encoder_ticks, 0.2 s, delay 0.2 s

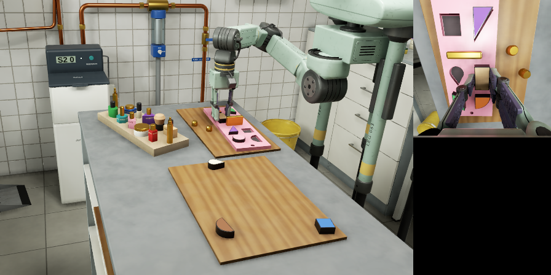R joints 89 102 -70 133 -68 96 -40, 530 -109 43, 0 1 -100, 100 -5 0, 29. Torso joints 577. Base. Camera 1038 1103 545, -32 -85 -41, -94 33 5
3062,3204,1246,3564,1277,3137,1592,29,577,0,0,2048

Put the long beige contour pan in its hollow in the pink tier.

3062,3201,1240,3568,1271,3134,1593,19,577,0,0,2048
